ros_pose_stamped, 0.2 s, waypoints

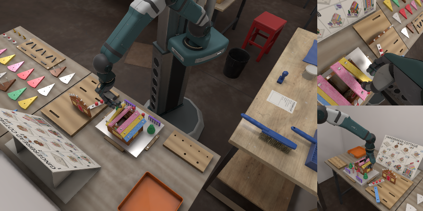R 179 -529 138, 52 33 -79, -71 -34 -62, 32, tips 15 23 124, 21 70 125, 4 70 125. Base. Camera 766 -730 941, -49 37 -79, 53 85 7
pose: {position: {x: 0.1788, y: -0.5295, z: 0.1381}, orientation: {x: -0.805, y: 0.495, z: -0.145, w: 0.293}}
gripper: {position: 0.0316}
thumb: {thumb_x: 0.0152, thumb_y: 0.0232, thumb_z: 0.1241}
index: {index_x: 0.0212, index_y: 0.0699, index_z: 0.1253}
middle: {middle_x: 0.0037, middle_y: 0.0698, middle_z: 0.1254}
base: {forward: 0.0000, left: 0.0000, turn_left: 0.000}

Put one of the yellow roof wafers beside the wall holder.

pose: {position: {x: 0.1812, y: -0.5285, z: 0.1309}, orientation: {x: -0.811, y: 0.488, z: -0.143, w: 0.291}}
gripper: {position: 0.0318}
thumb: {thumb_x: 0.0149, thumb_y: 0.0230, thumb_z: 0.1245}
index: {index_x: 0.0212, index_y: 0.0697, index_z: 0.1254}
middle: {middle_x: 0.0037, middle_y: 0.0695, middle_z: 0.1250}
base: {forward: -0.0001, left: 0.0000, turn_left: 0.000}
